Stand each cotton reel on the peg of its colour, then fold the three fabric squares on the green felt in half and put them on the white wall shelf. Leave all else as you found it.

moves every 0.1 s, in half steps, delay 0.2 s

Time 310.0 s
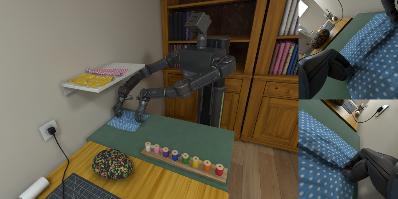C527 R428663516500600499439499421000t514532602i518542606m504545603r489538603l477540592e482604595 L467664496499600499554501584000t516455598i517450605m504459601r489455603l476453592e543600478

Li500525489r500503500l501503500
Rm500492497 Lt503481487m500502500
Rt504534479m500492496 Lt503480486m500502500r500502499l500502500
Li499524489m500502500l500502500
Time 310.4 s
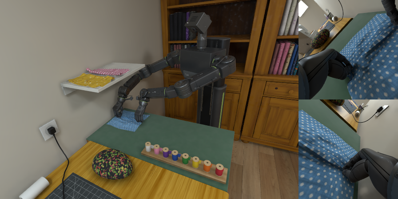C527 R428663516500600499439499421000t514532602i518543606m504545603r489538603l477540592e482604595 L467664496499600499554501584000t515454598i518452605m504463600r489458603l477456592e543600478

Rt504535479m500491496 Lt504479485i499525488m500502499r500502500
Lm500502499l500502500
Li499526487m501502499
Rt504535478m501491495 Lt505478485r501501500
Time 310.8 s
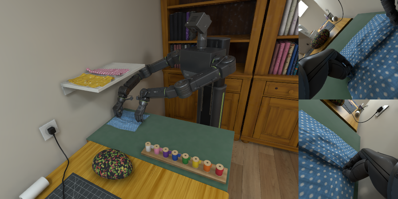C527 R428663516500600499439499421000t514532603i518543606m504545604r489538603l477540592e482604595 L467663496499600499554501584000t513454598i517452606m504464600r489460602l477458592e543600479

hold
Lm500501500
Lt503477483
hold
